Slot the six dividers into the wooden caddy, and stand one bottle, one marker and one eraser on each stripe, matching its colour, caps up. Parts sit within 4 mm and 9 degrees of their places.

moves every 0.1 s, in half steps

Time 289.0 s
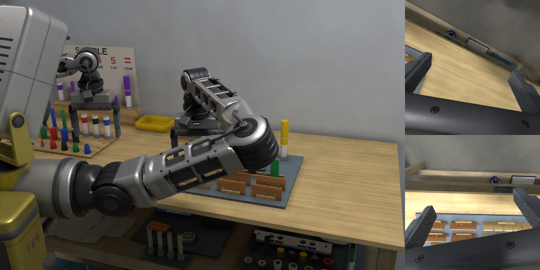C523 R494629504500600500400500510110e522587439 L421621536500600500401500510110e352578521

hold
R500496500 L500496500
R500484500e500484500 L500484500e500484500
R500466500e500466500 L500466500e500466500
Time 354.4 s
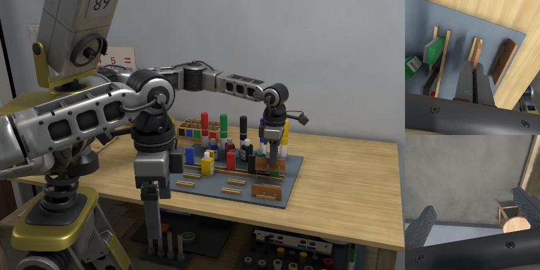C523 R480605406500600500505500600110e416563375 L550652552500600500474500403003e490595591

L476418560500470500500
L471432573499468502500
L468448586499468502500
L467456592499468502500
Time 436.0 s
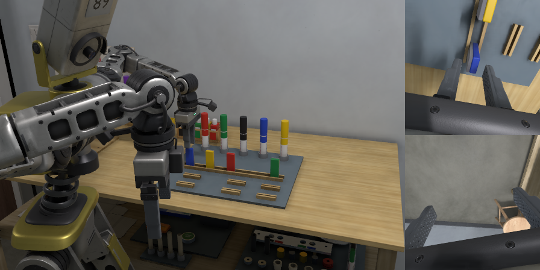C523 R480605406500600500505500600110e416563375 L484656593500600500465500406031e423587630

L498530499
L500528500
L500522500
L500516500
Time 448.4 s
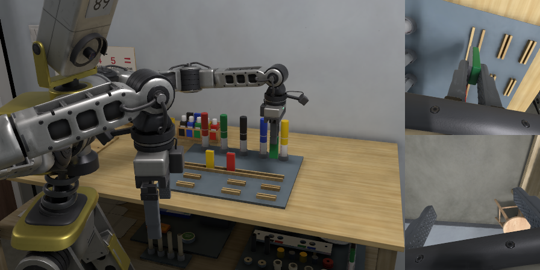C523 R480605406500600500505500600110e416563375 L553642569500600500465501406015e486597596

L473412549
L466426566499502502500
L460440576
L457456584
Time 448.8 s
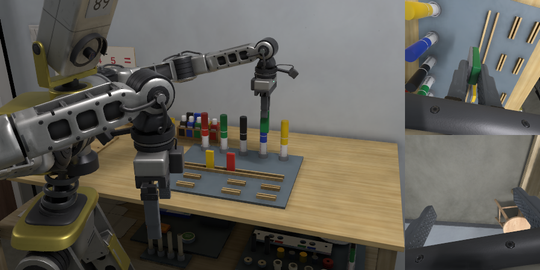C523 R480605406500600500505500600110e416563375 L546625582500600500464500407015e480590605

L454468589
L452482593
L451492594
L450502596
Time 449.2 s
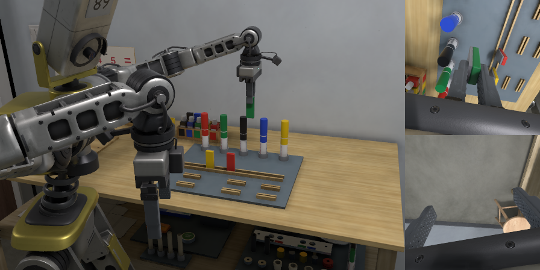C523 R480605406500600500505500600110e416563375 L536621602500600500464500407015e469589616

L450508596
L451512594
L452514593
L452518593
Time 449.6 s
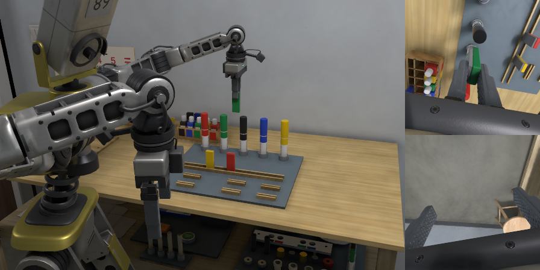C523 R480605406500600500505500600110e416563375 L525623623500600500464500407015e456590623

L451520594
L451520594503500499500
L451520594
L452522593
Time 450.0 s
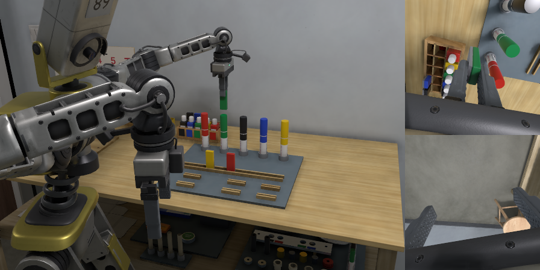C523 R480605406500600500505500600110e416563375 L514627643500600501464501407015e446590627

L452524593
L453530591
L453536588500502500500
L455544585
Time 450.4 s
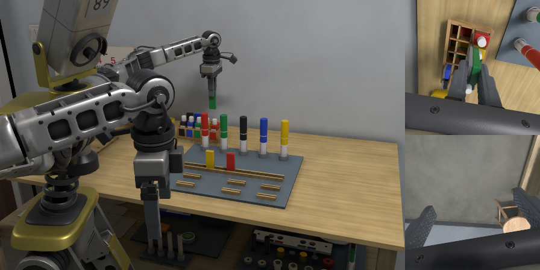C523 R480605406500600500505500600110e416563375 L504634662500600500464500407015e442590628

L461550577
L473556558
L482556538
L491542520
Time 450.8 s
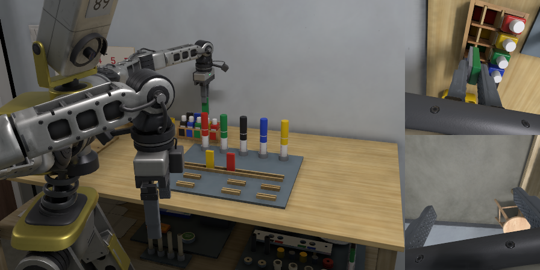C523 R480605406500600500505500600110e416563375 L498644675500600500463500407015e443592628

L496526507
L500512500
hold
hold
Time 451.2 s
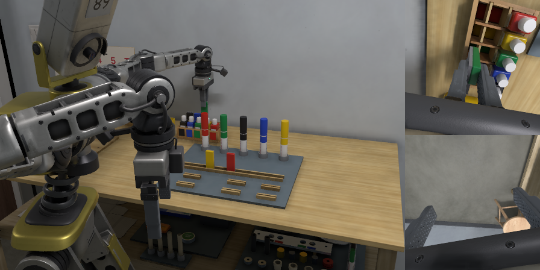C523 R480605406500600500505500600110e416563375 L497649676500600501463500407015e444593628

L500504500
L502508501
L502512501
L501512498
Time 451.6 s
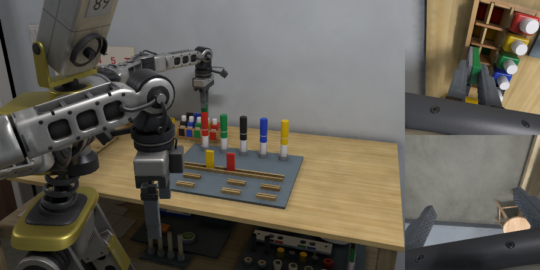C523 R480605406500600500505500600110e416563375 L497651677500600501463500407015e444593627

L500512500
L499512502
L500516500
L500522500
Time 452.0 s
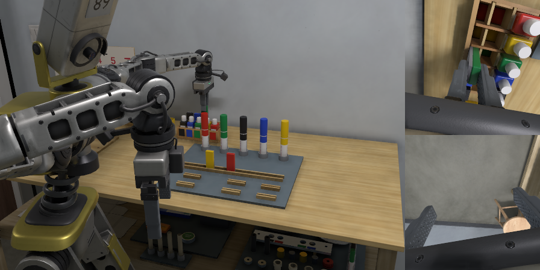C523 R480605406500600500505500600110e416563375 L497654677500600501463500407015e444594627

L500528500
L500530500
L500528500
L500524500503500499500
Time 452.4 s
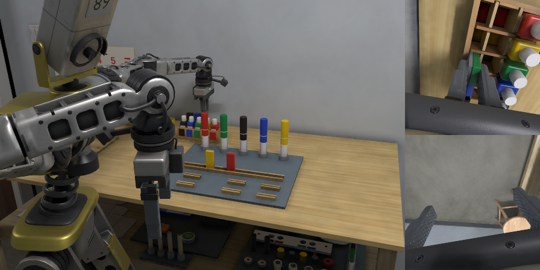C523 R480605406500600500505500600110e416563375 L497660677500600501463501407015e445596627

L500518500
L500512500
hold
L500502500
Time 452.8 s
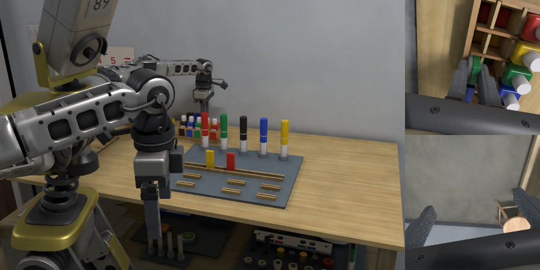C523 R480605406500600500505500600110e416563375 L497663676500600502463502407015e445597627

hold
hold
L500500500500500500510
L500500500500500500509
hold
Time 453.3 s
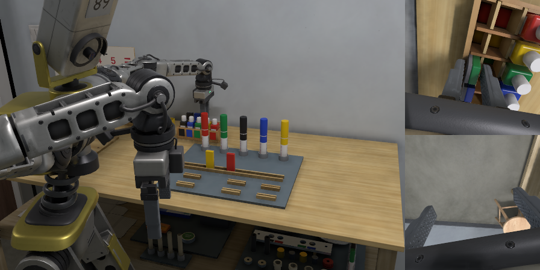C523 R480605406500600500505500600110e416563375 L497663676500600502463502407024e445597627

hold
hold
hold
hold
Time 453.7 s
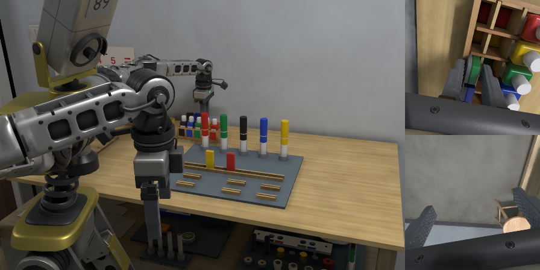C523 R480605406500600500505500600110e416563375 L497663676500600502463502407024e445597627

hold
hold
L500486500
L500470500
L499452497
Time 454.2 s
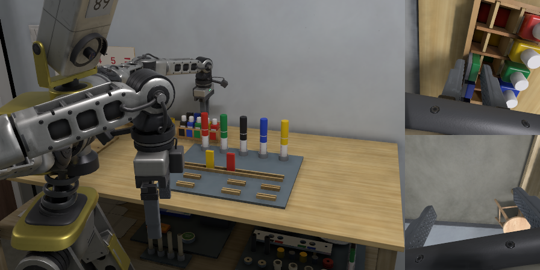C523 R480605406500600500505500600110e416563375 L497660676500600502463502407024e444596627

L501436491498500499504
L502422473
L502418453499498502504
L503428428
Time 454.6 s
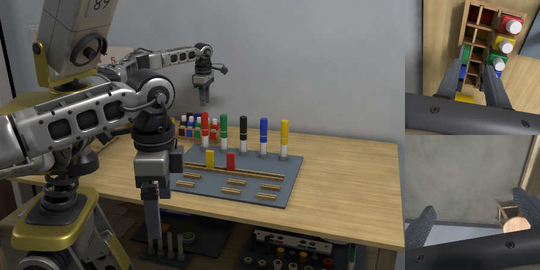C523 R480605406500600500505500600110e416563375 L497644671500600501464501407032e438591629

L505446410
L504466400
L505480394
L505490389
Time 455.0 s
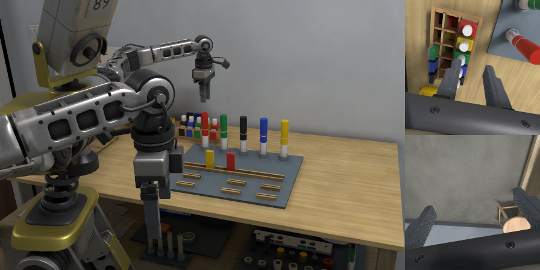C523 R480605406500600500505500600110e416563375 L498635650500600502464502407032e429588630

L506498387
L505504389
L505508389
L505510389
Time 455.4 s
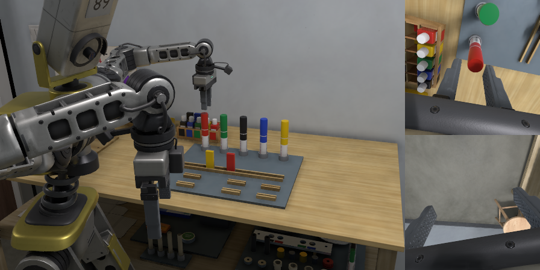C523 R480605406500600500505500600110e416563375 L499635630500600502464502407032e427587630

L508514388
L507518390
L505524394497498501500
L505534398
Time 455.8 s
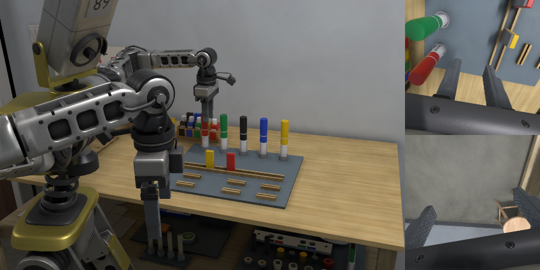C523 R480605406500600500505500600110e416563375 L500639603500600501465501406032e434590630

Re500500500 L505544405e544512493
L504552426
L503550451
L498544476
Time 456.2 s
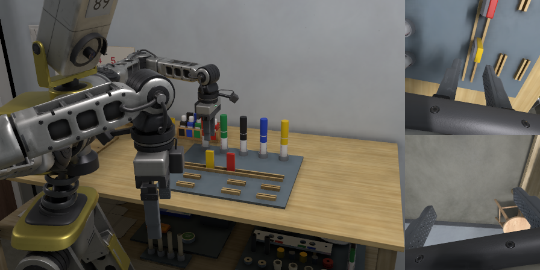C523 R480605406500600500505500600110e416563375 L501649587500600501465501406032e442592628

L501528491
L501514498
hold
hold
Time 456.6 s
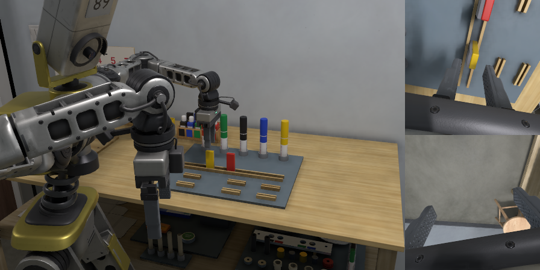C523 R480605406500600500505500600110e416563375 L501653586500600501465500406032e443593628

hold
L499508502
L499518502498500499500
L499526502
L502528501
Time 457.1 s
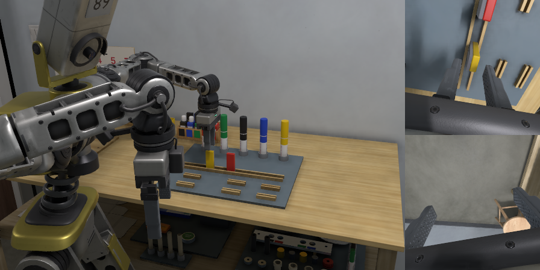C523 R480605406500600500505500600110e416563375 L501656586500600500465500406032e442594628

L500530500
L500528500
L500522500
L500516500
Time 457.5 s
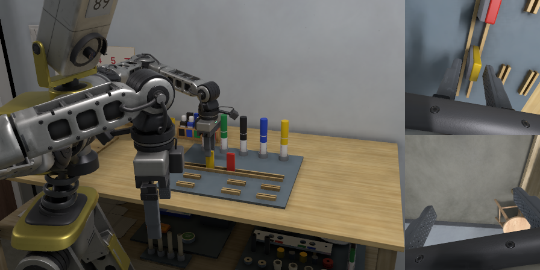C523 R480605406500600500505500600110e416563375 L501662586500600500465500406032e443595628

L500510500
hold
hold
L500500500500500500477
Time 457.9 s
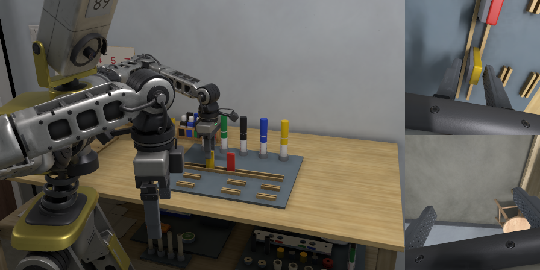C523 R480605406500600500505500600110e416563375 L501663586500600500465500406032e443595628

hold
hold
hold
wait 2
L500486500
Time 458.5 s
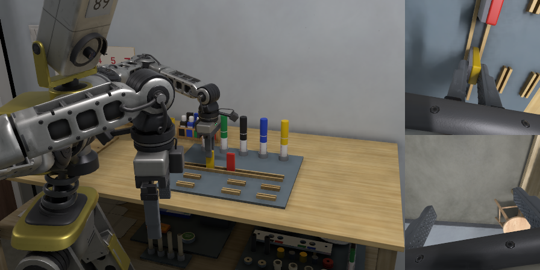C523 R480605406500600500505500600110e416563375 L501663586500600500465500406015e443595628

L500470500
L501444503
L500422507
L500406519
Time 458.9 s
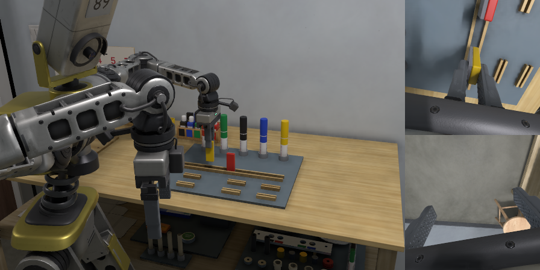C523 R480605406500600500505500600110e416563375 L501652587501600500465500406015e441593628

L501402533
L503406553
L504416568
L503430581500502500500
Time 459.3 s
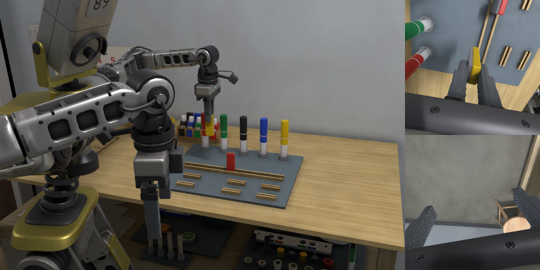C523 R480605406500600500505500600110e416563375 L502634596500600500465500406015e438590629

L503444593
L503458602
L505468605503500499500
L506478608
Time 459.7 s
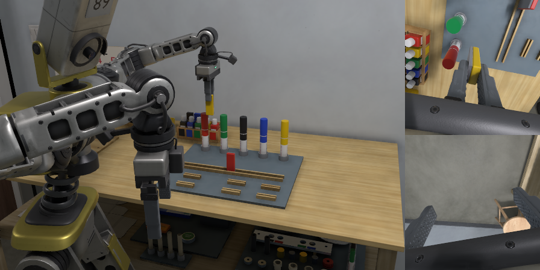C523 R480605406500600500505500600110e416563375 L503622619500600499464500407015e434588629

L505486610
L505494610
L505500610
L506510611
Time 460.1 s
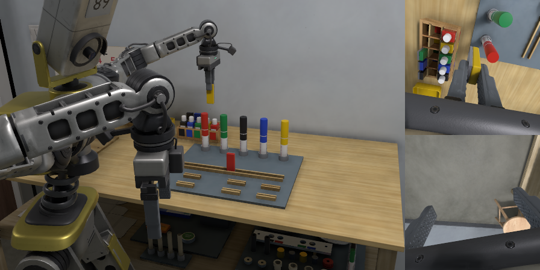C523 R480605406500600500505500600110e416563375 L503620642500600499464500407015e436589629

L508520609
L507538602
Re500500500 L507554595e538500490
L504574579
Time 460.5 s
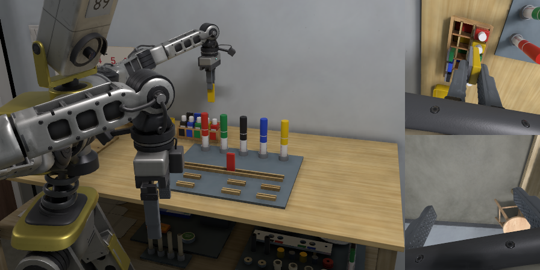C523 R480605406500600500505500600110e416563375 L504628664500600499464499407015e445589627

L504584560
L503586539504502500500
L504574521
L502552508
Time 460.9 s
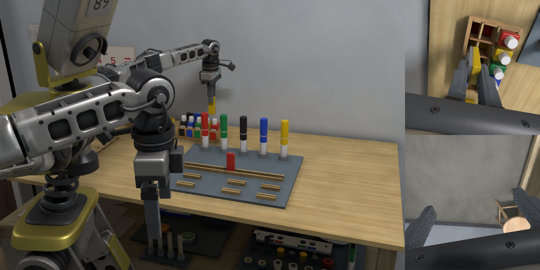C523 R480605406500600500505500600110e416563375 L505645673500600501463501407015e450592626

L501532503
L500514500
hold
L500500500
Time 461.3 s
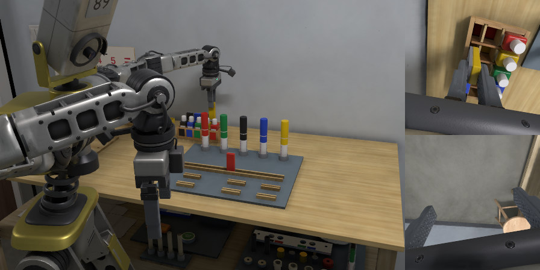C523 R480605406500600500505500600110e416563375 L505649674500600501463501407015e450594625

hold
hold
L501504498
L501508498
L500510500
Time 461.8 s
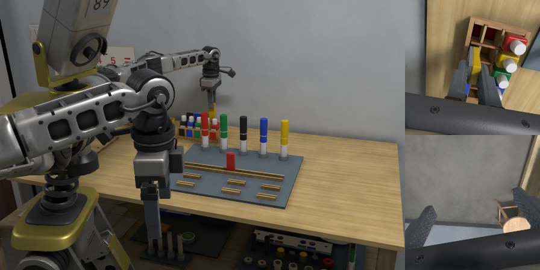C523 R480605406500600500505500600110e416563375 L505650673500600501463501407015e450594625

L502510501
L500512500
L500514500
L499518502
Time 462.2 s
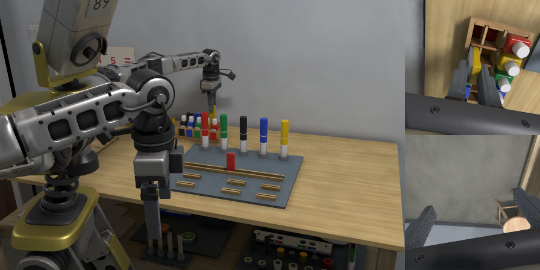C523 R480605406500600500505500600110e416563375 L505653673500600501463501407015e451595625

L500522500
L500528500501500498500
L500530500
L500528500
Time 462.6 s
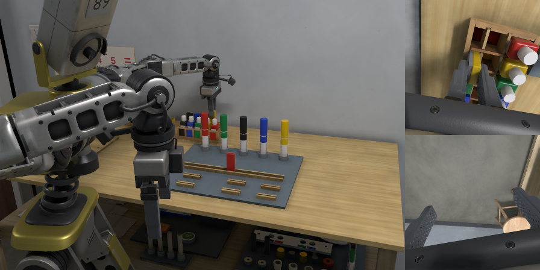C523 R480605406500600500505500600110e416563375 L505659673501600501463502407015e450597625

L500524500
L500518500
L500512500
L500506500
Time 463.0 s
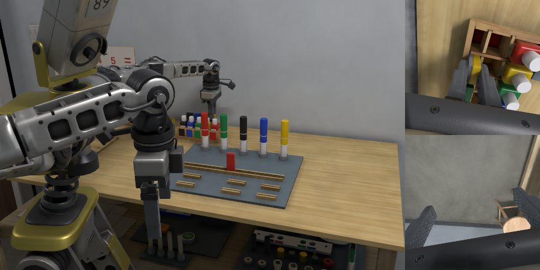C523 R480605406500600500505500600110e416563375 L505662673501600501463501407015e451598625

hold
hold
L500500500500500500510
L500500500500500500509
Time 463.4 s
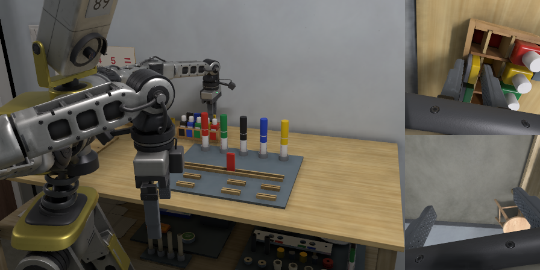C523 R480605406500600500505500600110e416563375 L505662673501600501463502407026e451598625

hold
hold
hold
hold
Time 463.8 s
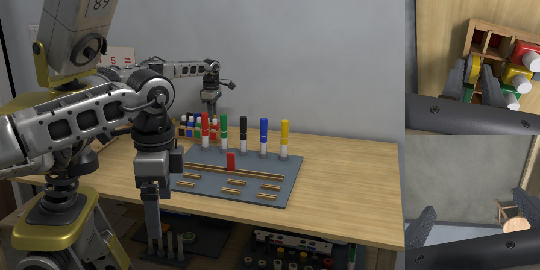C523 R480605406500600500505500600110e416563375 L505662673501600501463502407024e451598625

L500486500
L500468500
L501448498498500499500
L502434489498500496504
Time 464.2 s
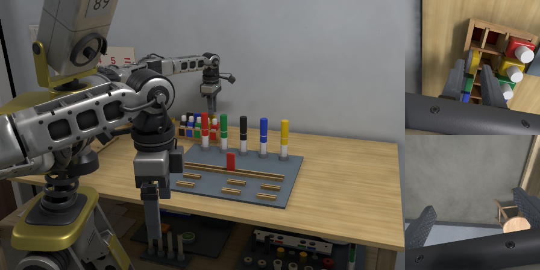C523 R480605406500600500505500600110e416563375 L505654673502600501463501407024e450596625

L505422468498500496500
L509416445497498494507
L514430422497498494500
L514450406497500494500
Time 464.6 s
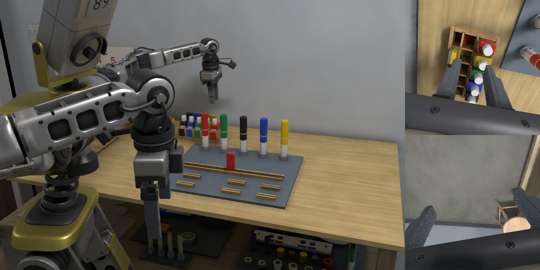C523 R480605406500600500505500600110e416563375 L507638660506600499464502407033e441591628

L516468395496500495500
L517480389496500495500
L518490387495500492500
L518498387495500492500
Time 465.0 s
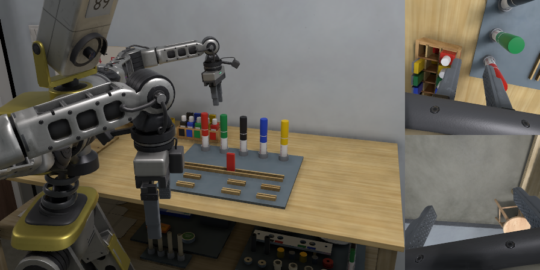C523 R480605406500600500505500600110e416563375 L511634637511599497464502407033e434589630

L518504387495500492500
L519508386495500492500
L518510387494500494500
L518510387494500494500
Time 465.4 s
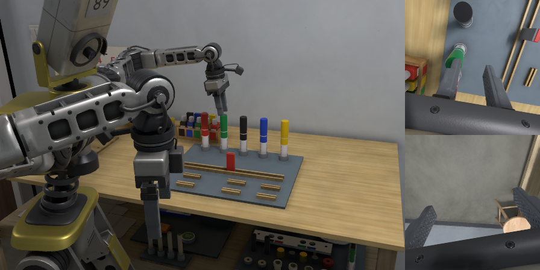C523 R480605406500600500505500600110e416563375 L514636612516599495465501406033e434590629

L517516389497500494500
L516522391497500494500
L516532395497500494500
L516540402497500494500e540516491
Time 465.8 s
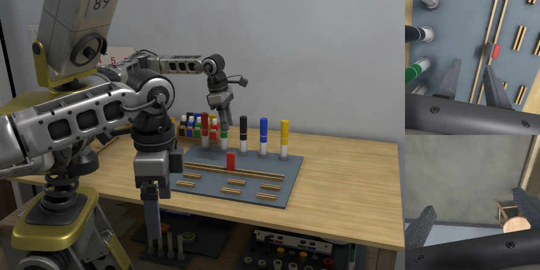C523 R480605406500600500505500600110e416563375 L518641589521597493465501406033e442593628

L513550424497500494500e534514490
L510552448496500495500e523512493
L504546474497500498500
L501530491
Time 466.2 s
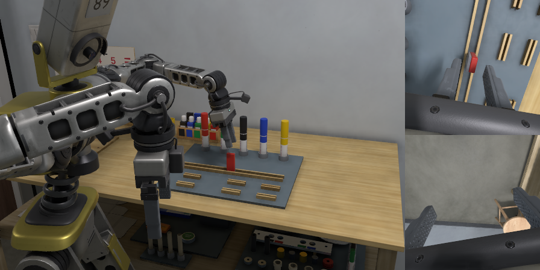C523 R480605406500600500505500600110e416563375 L520651580524597491465500406033e447595626

L501514498499500497500
hold
hold
hold
L499508502
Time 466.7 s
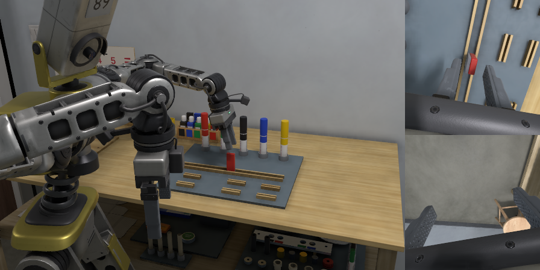C523 R480605406500600500505500600110e416563375 L520652579525596491465500406033e447596626

L499516502
L499526502501500503500
L500530500
L500532500500500500500
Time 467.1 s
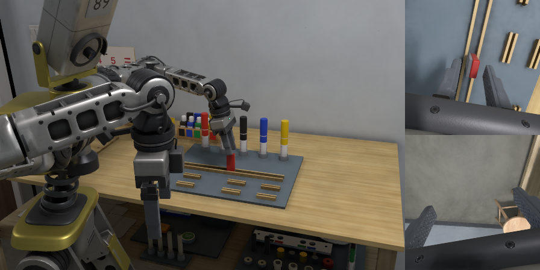C523 R480605406500600500505500600110e416563375 L520658580524597491465500406033e448597626

L500528500
L500522500
L500516500
L500508500
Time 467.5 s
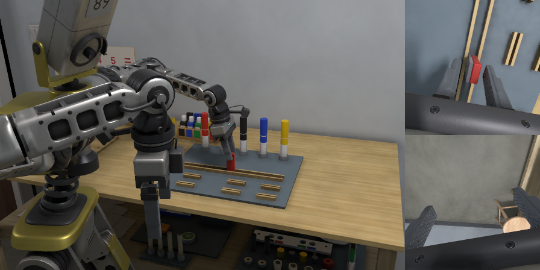C523 R480605406500600500505500600110e416563375 L519663580524597491465500406033e448598626

L500504500
hold
hold
L500500500500500500476
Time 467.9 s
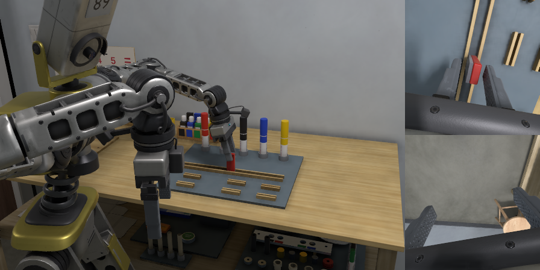C523 R480605406500600500505500600110e416563375 L520663580524597491465500406028e448598626

hold
hold
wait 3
L500486500
L500468500
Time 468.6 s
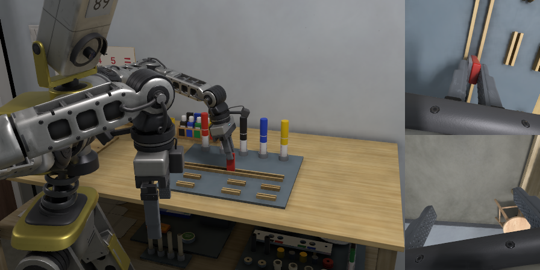C523 R480605406500600500505500600110e416563375 L520662579524597491465500406015e448598626

L500442504
L499420509
L498404522
L497400536
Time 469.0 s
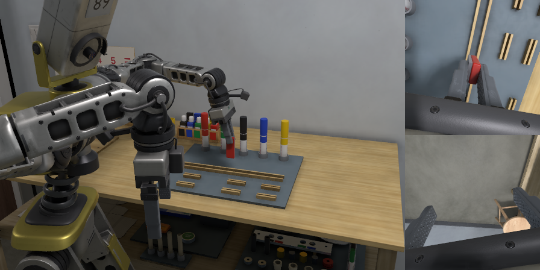C523 R480605406500600500505500600110e416563375 L519646582524597491465500406015e446594627

L495406555
L495416571
L496432586
L494446596
